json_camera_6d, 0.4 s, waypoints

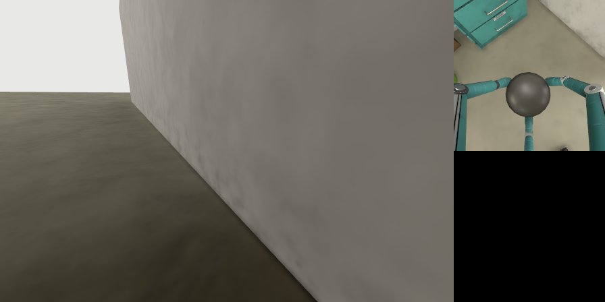R 395 -910 3395, -47 82 32, 59 2 81, 68, tips 0 -42 199, 34 18 199, -36 20 199. Base. Camera 898, 2 -95 -32
{"arm": {"position": [0.395, -0.910, 3.395], "rotation": [-0.657, -0.571, 0.492, 0.587, 0.022, 0.810], "gripper": 0.068, "thumb": [0.000, -0.042, 0.199], "index": [0.034, 0.018, 0.199], "middle": [-0.036, 0.020, 0.199]}, "base": [0.000, 0.000, 0.000]}

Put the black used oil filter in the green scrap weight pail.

{"arm": {"position": [0.361, -0.805, 3.474], "rotation": [-0.670, -0.443, 0.596, 0.696, -0.094, 0.712], "gripper": 0.054, "thumb": [-0.001, -0.010, 0.192], "index": [0.011, 0.000, 0.192], "middle": [0.003, -0.012, 0.183]}, "base": [0.000, 0.000, 0.000]}
